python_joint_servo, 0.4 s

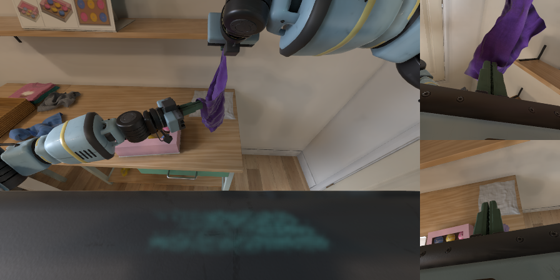R joints 117 23 -89 102 55 -81 -99, 557 -44 421, 82 7 -56, 5 -100 -5, 2. L joints 70 50 -78 118 163 6 -93, 471 40 274, 50 -87 -2, 87 50 1, 2. Torso joints 516. Base. Head 0 52. Camera 88 0 574, 62 0 -79, 0 -100 0
right.servo_j([2.038, 0.402, -1.546, 1.785, 0.958, -1.409, -1.728])
right.gripper.move(0.002)
left.servo_j([1.215, 0.874, -1.364, 2.055, 2.843, 0.102, -1.631])
left.gripper.move(0.002)
torso.move(0.516)
base.move(0.000, 0.000, 0.000)
head.move(0.000, 0.908)

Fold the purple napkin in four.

right.servo_j([2.046, 0.367, -1.507, 1.643, 1.226, -1.561, -1.778])
right.gripper.move(0.005)
left.servo_j([1.281, 0.889, -1.330, 1.899, 2.682, -0.328, -1.411])
left.gripper.move(0.000)
head.move(-0.001, 0.908)
